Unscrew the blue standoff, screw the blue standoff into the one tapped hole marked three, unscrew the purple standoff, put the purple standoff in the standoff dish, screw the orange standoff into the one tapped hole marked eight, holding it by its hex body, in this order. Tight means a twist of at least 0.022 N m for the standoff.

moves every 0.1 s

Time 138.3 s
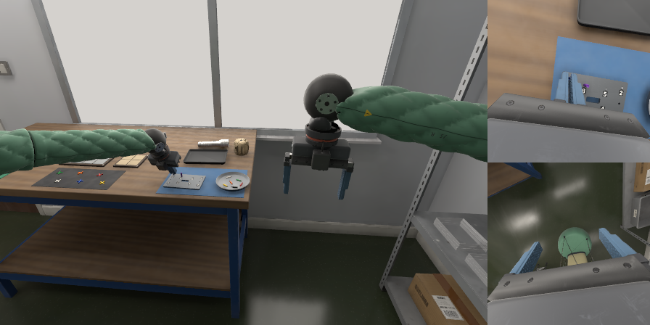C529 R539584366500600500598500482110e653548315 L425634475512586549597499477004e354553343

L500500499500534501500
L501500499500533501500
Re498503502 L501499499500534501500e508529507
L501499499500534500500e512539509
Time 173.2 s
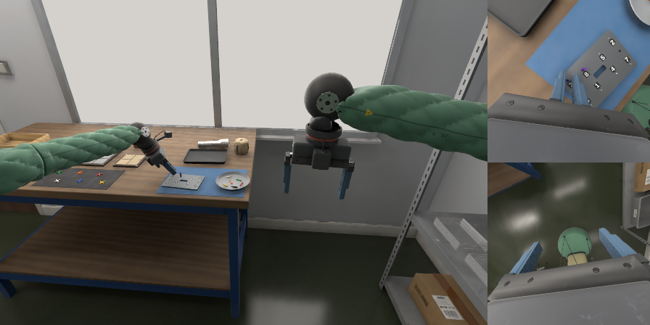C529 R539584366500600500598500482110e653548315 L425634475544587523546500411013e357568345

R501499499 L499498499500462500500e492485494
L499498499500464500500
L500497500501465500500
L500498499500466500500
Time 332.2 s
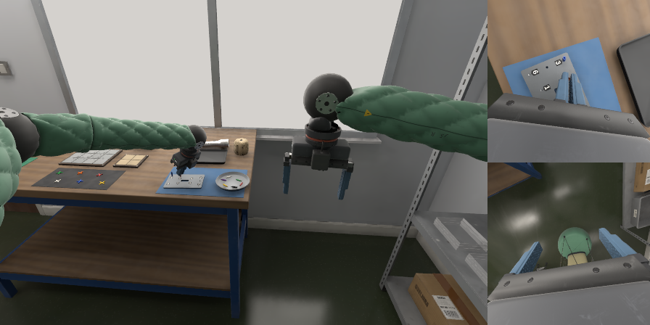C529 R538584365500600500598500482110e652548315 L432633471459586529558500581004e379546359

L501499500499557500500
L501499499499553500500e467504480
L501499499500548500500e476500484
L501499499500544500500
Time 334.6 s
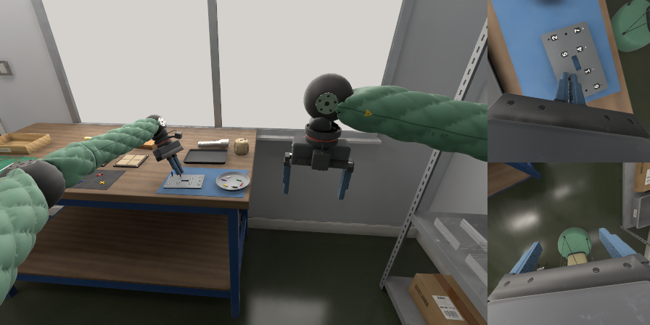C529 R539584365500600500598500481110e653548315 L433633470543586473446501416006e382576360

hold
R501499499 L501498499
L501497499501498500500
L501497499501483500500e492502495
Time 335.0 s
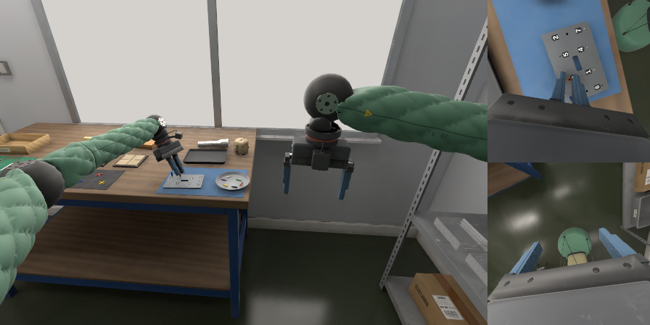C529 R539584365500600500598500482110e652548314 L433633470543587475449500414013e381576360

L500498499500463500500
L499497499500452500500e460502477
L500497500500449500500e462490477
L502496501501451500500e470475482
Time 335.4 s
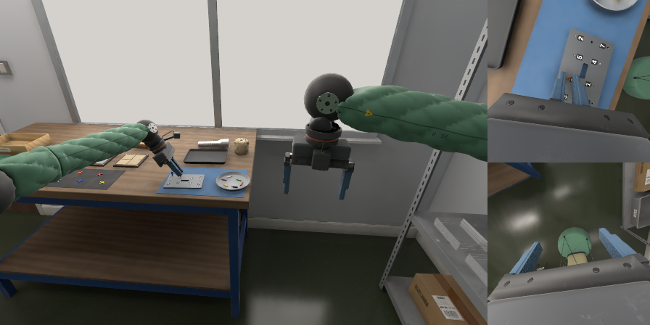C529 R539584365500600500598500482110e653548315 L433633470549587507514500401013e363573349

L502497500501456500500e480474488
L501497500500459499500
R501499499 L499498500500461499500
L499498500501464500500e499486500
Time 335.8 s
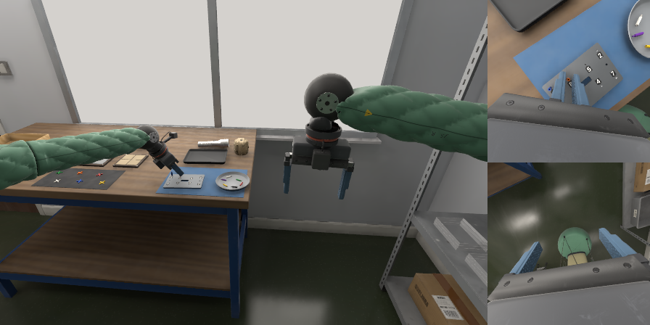C529 R539584366500600500598500482110e653548315 L433633471539587531563500422013e353563343

L500498499500466500500
L500497499500466500500
L500498499500466500500e512485509
R501499499 L500498499500465500500
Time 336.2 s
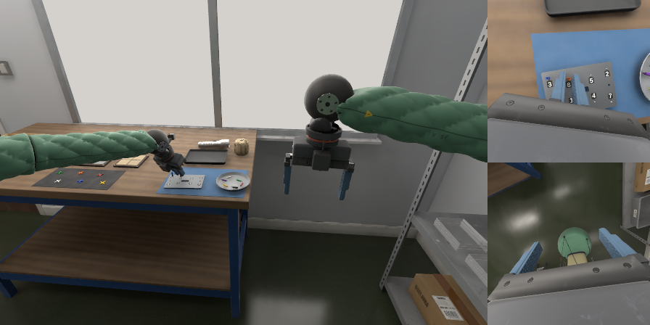C529 R539584366500600500598500482110e653548315 L433634471517587547594500467013e353556343

L500497499500465500500e520488515
L500498498500462501500
L500497498500459501500
L500498498500456500500e536500526
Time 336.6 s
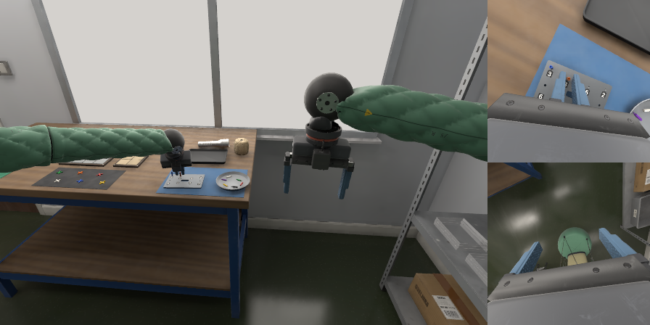C529 R539584366500600500598500482110e653548315 L432633471492587549599500516013e360551348

L500498499500450500500
L500498498500446500500e551504532
L500498497500443501500
L500498497500444501500e558511530
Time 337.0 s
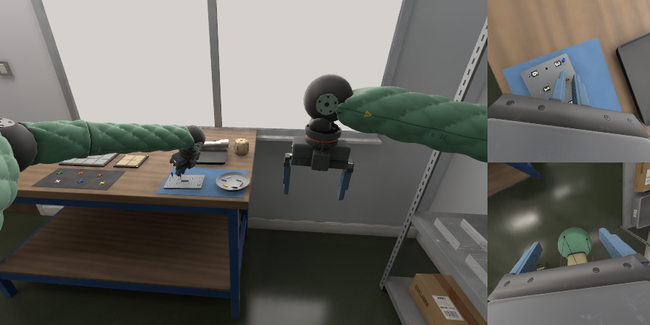C529 R539585366500600500598500482110e652548315 L432634471457587526551500586013e376551358

L501499496500442500500
L501498496500443500500e559521525
L501498496499443500500e562524524
L502497497500448500487e556523519
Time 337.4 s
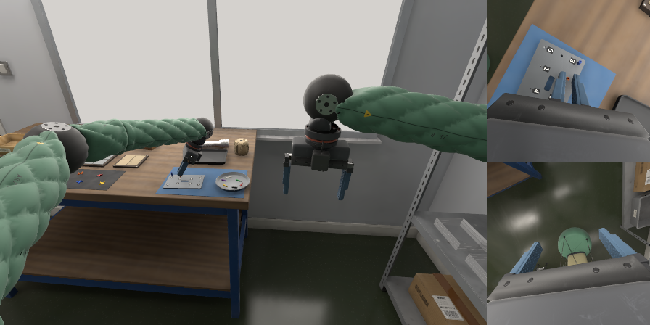C529 R539585365500600500598500481110e652548315 L432634470453587485470500595013e397556367

L501498497500470501500
L500498497500490501500
hold
hold
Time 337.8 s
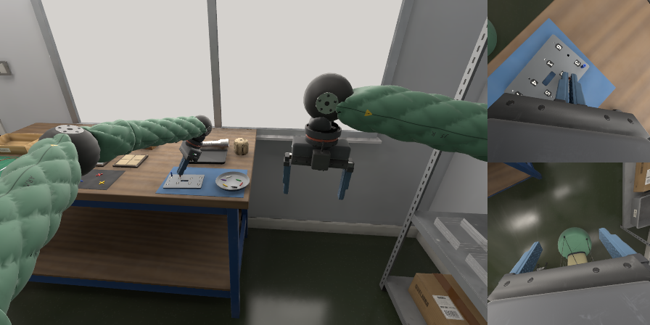C529 R538584365500600500598500482110e652548315 L432633470456586477454500589004e402559369

L501498499500500500500
L501498499500505500500
L500498500500526500500
L500498500500546500500
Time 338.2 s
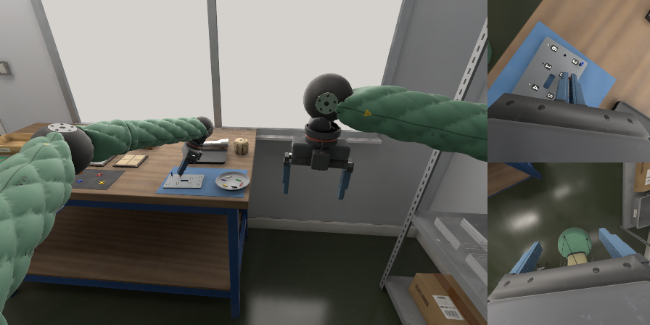C529 R538584365500600500598500482110e652548315 L431633470451586489478500598004e399557368

L499498499500555499500e468488489
Re498502502 L500498499499556499500
L500499500499556500500
L501499500499556500500
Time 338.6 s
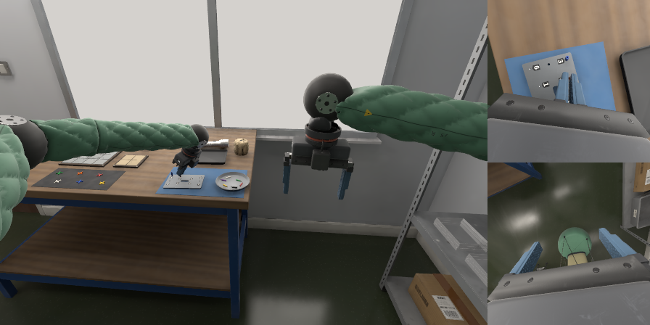C529 R538584365500600500598500482110e652547315 L432634471458586528556500583004e381551360

L501499500500557499500e459504478
L501499499499556500500
L500499499499551500500e472502482
L501499499500547500500e479499485
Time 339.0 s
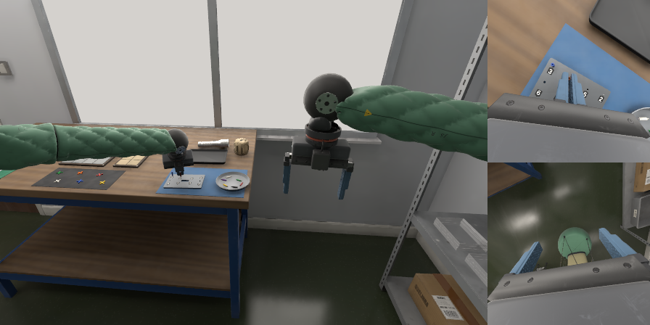C529 R539584366500600500598500482110e653547315 L433633471491587549598500518004e363550350

L501499499500542500500
L501499499500537500500
L500499499500535500500
L500499499500534500500e498514500
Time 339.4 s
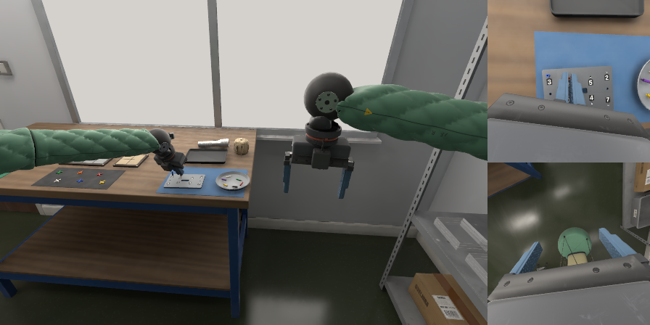C529 R539584366500600500598500482110e653547315 L433633471518586547593500464004e354552343

L500499499500534501500
L501499499500534500500
Re497504503 L501499499500534500500e507537506
L501499499500535500500e512547509
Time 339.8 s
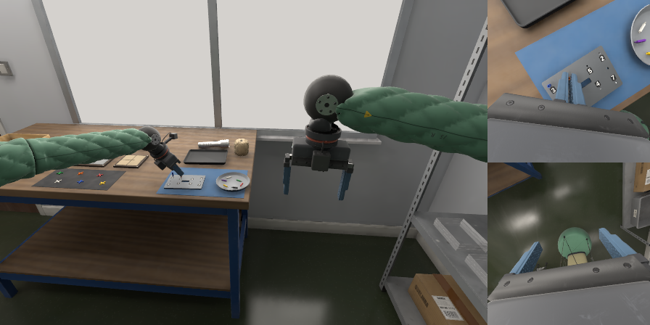C529 R539585366500600500598500482110e653548315 L433634471538587532564500423004e353561342

L500499499500537500500e518550511
L501499499500538500500e528547517
L501499498500542500500e538540523
L501499497500545499500
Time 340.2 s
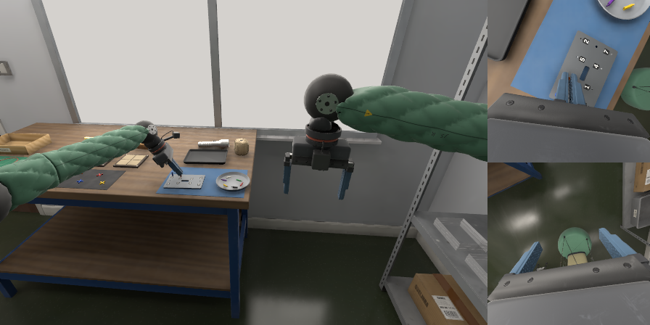C529 R539584366500600500598500482110e653548315 L433633471550587504509500400004e361578347

L501499498500547500500
L501499498501549500500e565499539
L502499498501543500500
L501498498500524500500
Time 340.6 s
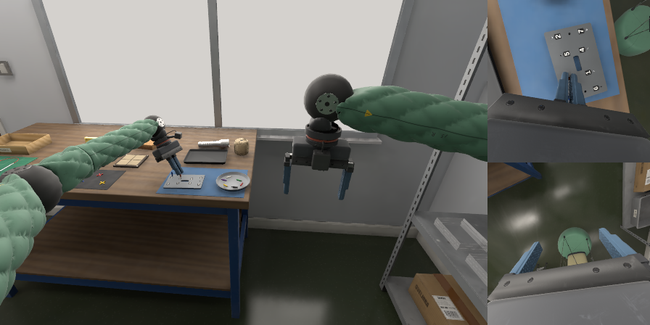C529 R539585365500600500598500482110e653548315 L433633470543586473448500415004e380578359

hold
R499498498
R500498498
L502498498500500501510
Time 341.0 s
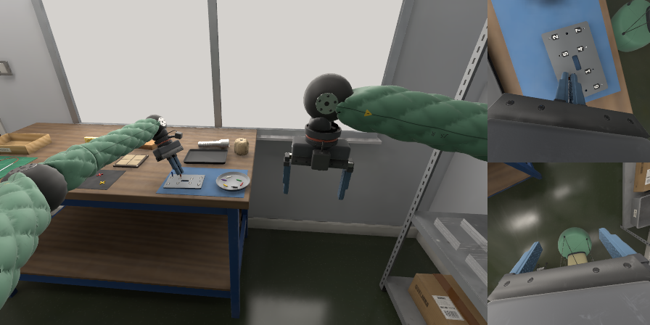C529 R539584365500600500598500481110e653547315 L433633470543586473446500416004e383578360

L501498498500500500509
hold
hold
L501498499501492500500e504500502
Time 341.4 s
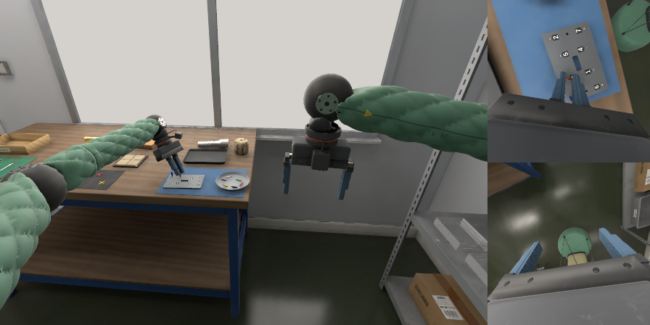C529 R539584365500600500598500482110e652547315 L433633470543586473447500415013e382578360

R501498498 L501499499501472501500
L500497500500456501500e463496480
R500498498 L499497499500451500500e460482478
L500496500501451499500e465477480
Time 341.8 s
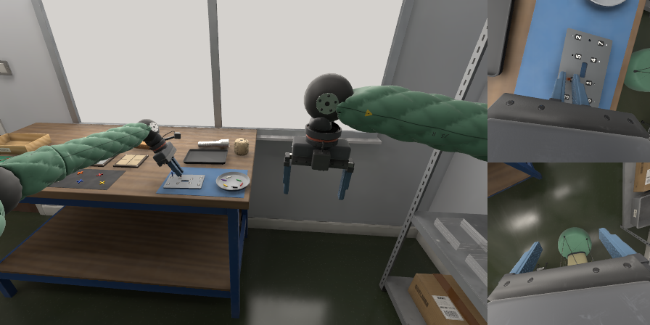C529 R539584365500600500598500481110e653548315 L433634470549587502505500400013e365574351

L501497500501455499500e475482484
R502500500 L501498501500459499500e485477490
L500497500500462500500e492473495
R501499499 L499497500501464500500
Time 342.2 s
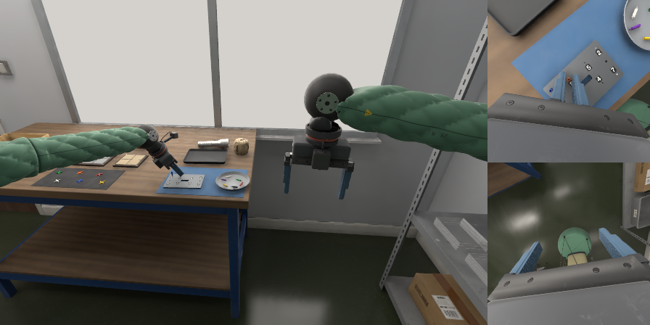C529 R539584366500600500598500482110e653548315 L433633471540587530560500420013e354561343

R501498498 L500497499501465500500
L499498499500466500500e506485504
L500497499500466500500
R501499499 L501497499500466500500
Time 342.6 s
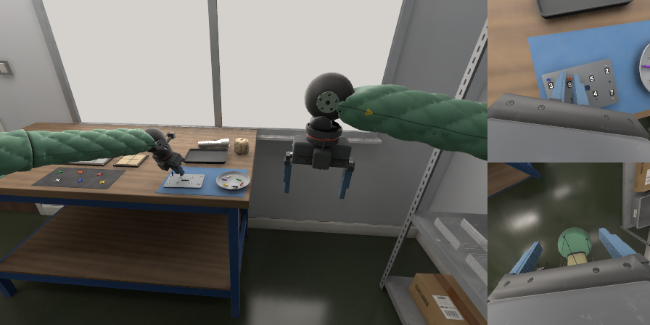C529 R539584366500600500598500482110e653547315 L433633471520586546591500459013e354553343

L500498499500465500500
L500498499500464500500e522492517
L500498498500461500500
L500497498500459500500
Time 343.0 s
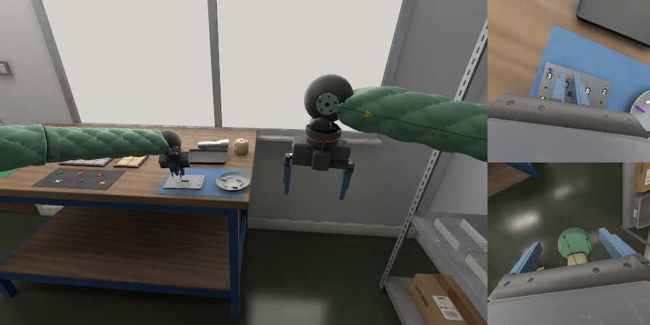C529 R539585366500600500598500482110e653548315 L433634471494587550599500513013e359550347

L499499498500455500500e539499527
L500498499500448501500
L501497498500444501500e555504533
L501498497500442500500
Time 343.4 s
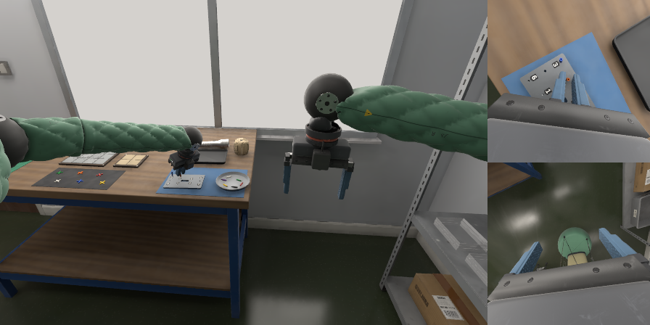C529 R539584366500600500598500482110e652548315 L432633471461587532563500578013e374548357

L500498497500443500500e559513530
L500499496499443500500
R500498498 L501498496499442500500e561524525
L501498496500443500500e560526523
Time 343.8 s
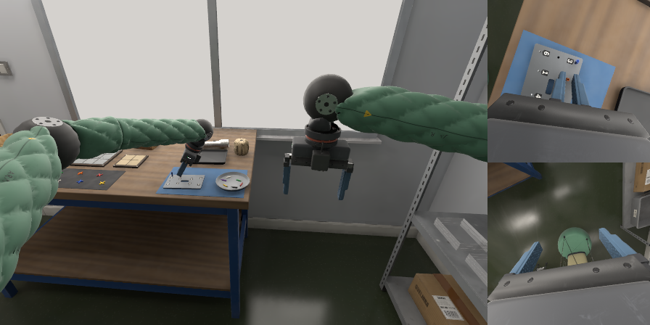C529 R539585365500600500598500481110e652548315 L431634470451587497494500600013e394553366

L502497497500454501487
L501497497500475501500
hold
hold
